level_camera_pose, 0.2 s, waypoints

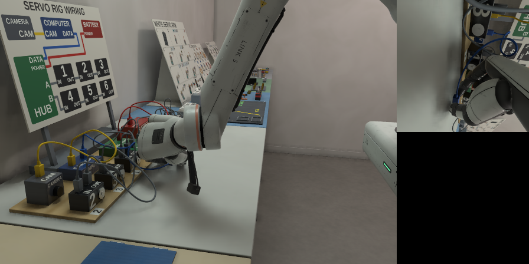R -68 321 864, 21 51 84, -97 0 24, 2, tips 29 46 177, 30 86 178, 8 53 98, -14 52 85, -30 52 79. Base. Camera 344, 0 28 96, 100 -1 0
R483580466521551584403500524002t500500500i500500500m500500500r500500500l500500500 B500500500

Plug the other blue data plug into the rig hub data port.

R484580466529550581406500534002t500499500r500499501l501500500
